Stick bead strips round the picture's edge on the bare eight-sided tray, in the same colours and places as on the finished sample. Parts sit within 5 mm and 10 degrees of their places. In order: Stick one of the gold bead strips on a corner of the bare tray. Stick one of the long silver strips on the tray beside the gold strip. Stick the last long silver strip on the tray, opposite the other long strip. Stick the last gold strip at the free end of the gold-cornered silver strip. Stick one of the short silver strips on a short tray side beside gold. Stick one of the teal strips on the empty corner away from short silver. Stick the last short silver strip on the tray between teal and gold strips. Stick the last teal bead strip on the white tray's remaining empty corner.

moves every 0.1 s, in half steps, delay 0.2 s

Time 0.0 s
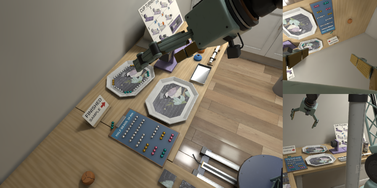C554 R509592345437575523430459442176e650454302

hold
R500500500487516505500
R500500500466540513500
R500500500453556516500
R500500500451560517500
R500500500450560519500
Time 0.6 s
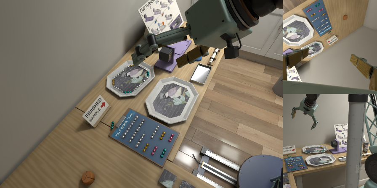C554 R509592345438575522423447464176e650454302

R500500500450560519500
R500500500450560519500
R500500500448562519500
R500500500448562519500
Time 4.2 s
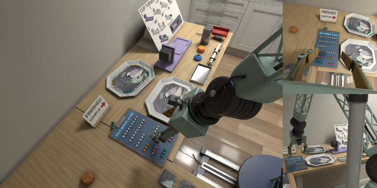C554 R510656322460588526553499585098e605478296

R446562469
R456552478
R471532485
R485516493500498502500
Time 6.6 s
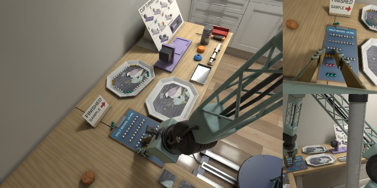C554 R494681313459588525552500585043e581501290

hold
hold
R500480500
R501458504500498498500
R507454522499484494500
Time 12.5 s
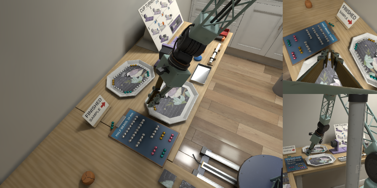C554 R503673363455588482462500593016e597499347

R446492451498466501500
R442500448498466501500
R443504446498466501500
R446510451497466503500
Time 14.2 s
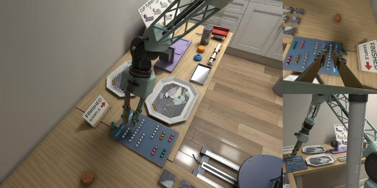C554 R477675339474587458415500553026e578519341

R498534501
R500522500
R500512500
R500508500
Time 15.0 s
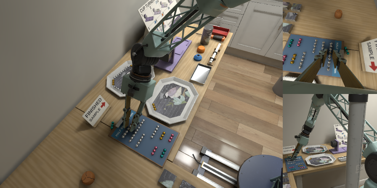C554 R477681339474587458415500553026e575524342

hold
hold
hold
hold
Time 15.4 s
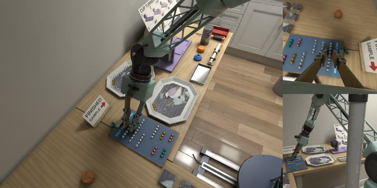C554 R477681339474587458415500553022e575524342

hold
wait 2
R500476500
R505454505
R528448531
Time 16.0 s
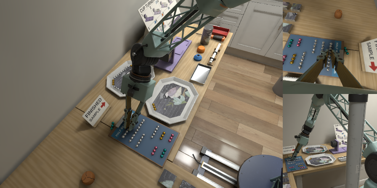C554 R477681339474587458415500553013e575524342

R546462558
R559476575
R560486579
R562494580
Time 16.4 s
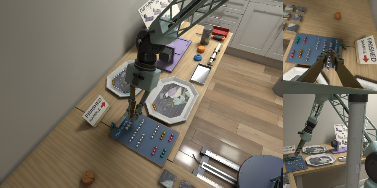C554 R484671347473587458415499553013e582516345

R562498580
R560502579
R562506580
R562512578
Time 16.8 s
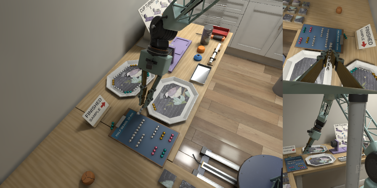C554 R497670365473586457415499553013e590513356

R559518575
R551522565
R539522552
R523516532
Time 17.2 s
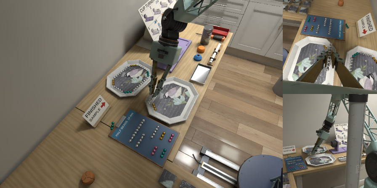C554 R510673381473586457415500553013e597514367

R511510515
R505504505
hold
hold
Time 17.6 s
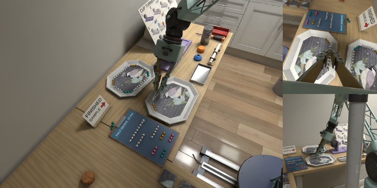C554 R515676388474586457415500553013e599516373

hold
R500516500
R500532502
R500534502
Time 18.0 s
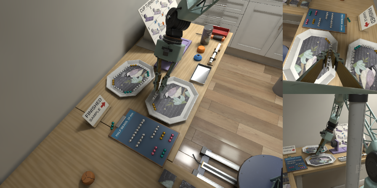C554 R515676388474587458415500553013e599516373

R502522500
R500512500502502500500
R500506500502502500510
R500502500500500500504
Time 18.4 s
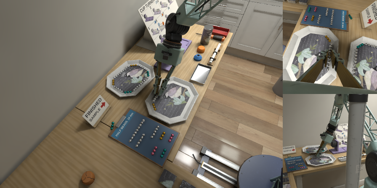C554 R515682388474587457415500553013e597520375

hold
hold
hold
hold
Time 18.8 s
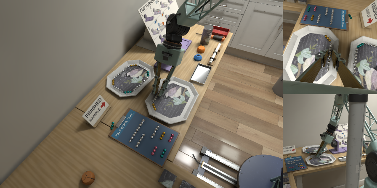C554 R515683388474587458415500553017e597520375

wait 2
R500490500
R500480500
R499480498
R497492497500500498483
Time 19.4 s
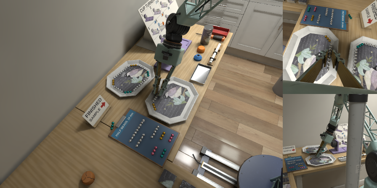C554 R515681388474587458415500553017e598520375

R499502498
R500504500500500500500
R500508500
R500510500
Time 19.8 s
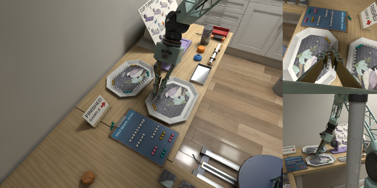C554 R515679388474587458415500553004e598518373

R500510500
R500508500
R500508500
hold
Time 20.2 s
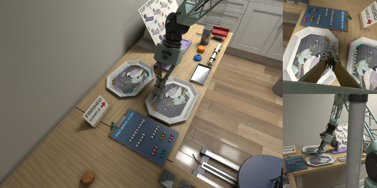C554 R515681388474587458415500553000e598519374

hold
R500484500
R497460493500500500520
R483450465
R464460434
R453474417
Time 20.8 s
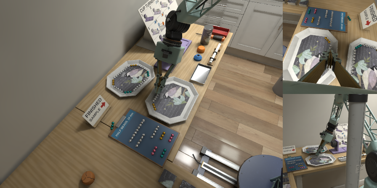C554 R514677387473587458415500553000e599517373

R454482414
R454488414
R453494411
R454500414
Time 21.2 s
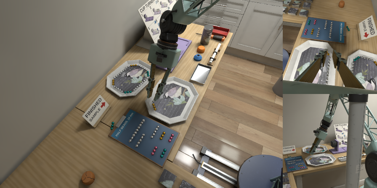C554 R506671371474587458415500553026e595511361

R454504414
R454508414500500500500
R454514415
R461518427
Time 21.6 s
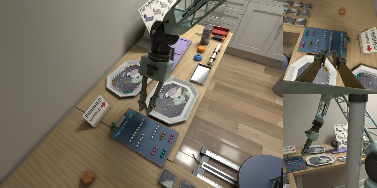C554 R496670352474587458415500553026e589510349

R469518446
R481512465
R490506481
R497502495
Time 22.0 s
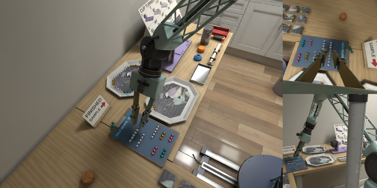C554 R487674336475588459415501553026e582513340

R500502500
hold
hold
hold
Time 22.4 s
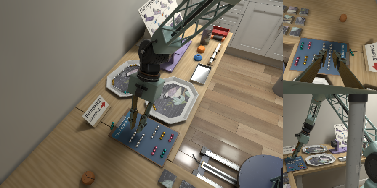C554 R486675334475587459415500553026e581513338

R498516501
R498530501500498500500
R498532500
R500520500
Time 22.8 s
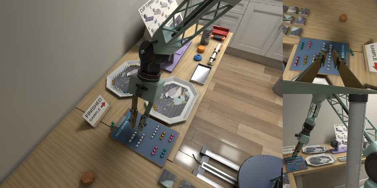C554 R486676334474587459415500553026e580514339

R500510500
R500508500
R500504500
hold
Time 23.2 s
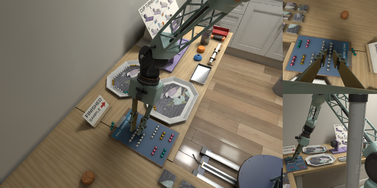C554 R485681334475587458415500552026e578518340

R500500500500500500481
hold
hold
hold
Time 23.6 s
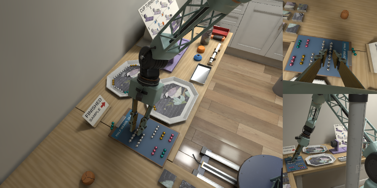C554 R485681334475587458415500552024e578518340

hold
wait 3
R500476500
R505454503
R537450519
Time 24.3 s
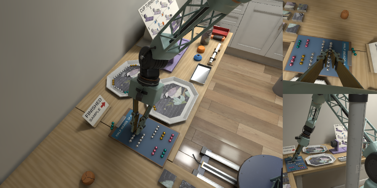C554 R485681334475587458415500552013e578518340

R566464536
R582476546
R584484544
R584492544
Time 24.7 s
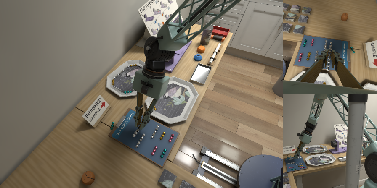C554 R493673338474587459415499553013e585509341

R586494545
R588498547
R588502545
R586506546
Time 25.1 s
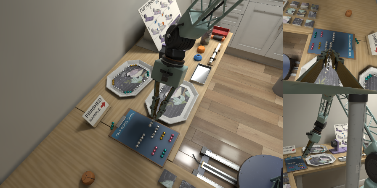C554 R511670348473587458415499553013e596502348

R584508546
R584514546
R584518544
R573520537
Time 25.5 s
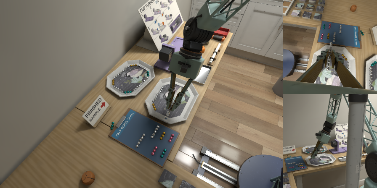C554 R530670358473587458415499553013e605498357

R556520531
R535516518
R516510510
R507506504
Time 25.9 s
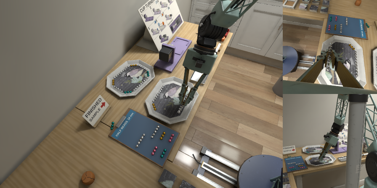C554 R546674366473587458415499553013e612497365

hold
hold
hold
R500518502
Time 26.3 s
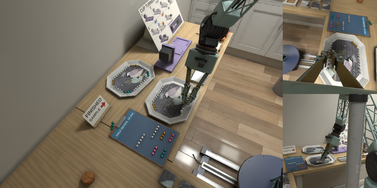C554 R548676367475587458415500552013e612498366

R501532502
R500534502
R500520500
R500512500
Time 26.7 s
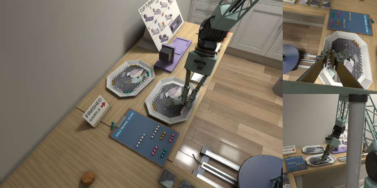C554 R548680368475587458414501552013e611501368

R500508500502502500510
R500502500500500500504
R500502500500500500500
hold
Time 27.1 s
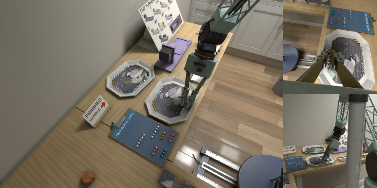C554 R548682368474587458415500552014e609503369

hold
hold
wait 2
R500490500
R500480500
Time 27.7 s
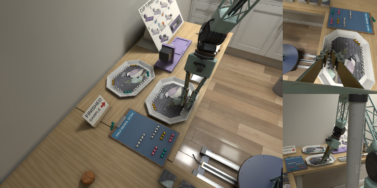C554 R548683368474587458415500552017e609503369

R500480498
R499492496500500500483
R497500497
R498504500
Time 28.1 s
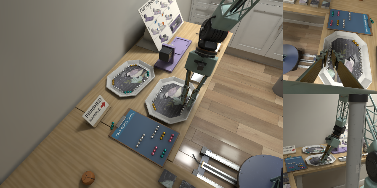C554 R548679367474587458415500552017e611501368

R500506500
R500508500
R500510500
R500510500
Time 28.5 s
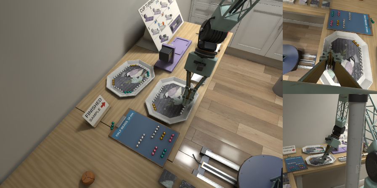C554 R548680367474587458415500552000e610501368

R500508500
hold
hold
R500484500
R497460495500500500520
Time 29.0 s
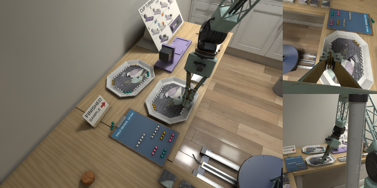C554 R548681367474587458415500552000e610502368

R477448468
R450456439
R436474422500498498500
R434484419
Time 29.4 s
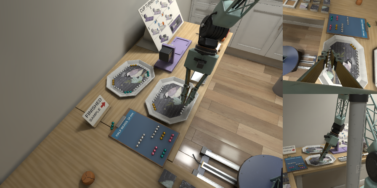C554 R545673363474587458415500553015e612497364

R434492419500500500500
R433498419
R434506419500500502500
R436514422500500502500
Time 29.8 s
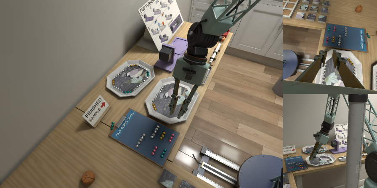C554 R530670345476588459415501552026e604494350

R446518432
R457518447
R473514467
R487510485
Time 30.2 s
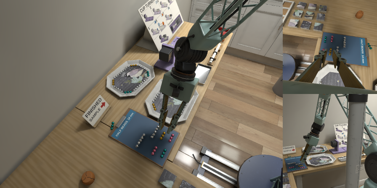C554 R518673329477589460414501552026e595497338

R495504495
hold
hold
R500500502500500500500
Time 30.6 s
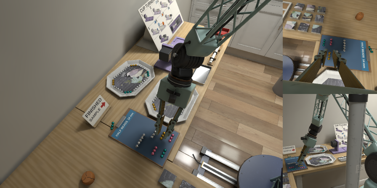C554 R515675326476588459415500552026e592499336

hold
hold
R500516500
R500530498
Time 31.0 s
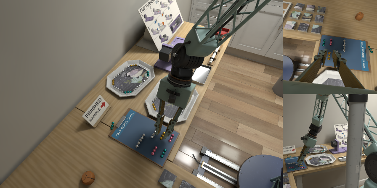C554 R515675326476588459415500552026e592499336

R498532500
R500522500
R500514500
R500506500
